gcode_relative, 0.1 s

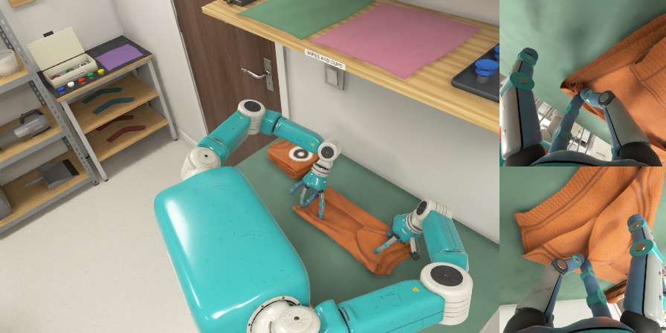R 507 -14 842, -16 46 -87, -28 83 49, 0, tips 0 -7 125, 75 0 122, 0 4 127, -75 0 122. L 355 245 826, -54 -11 -84, 81 19 -55, 0, tips 0 5 124, 75 0 122, 0 -7 125, -76 0 122. Base. Camera -73 -570 1895, 22 70 -68, 90 -42 -14

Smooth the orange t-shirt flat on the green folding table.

T1 G91 G1 X0.9 Y-0.6 Z-0.1
T2 G91 G1 X0.6 Y0.2 Z0.0
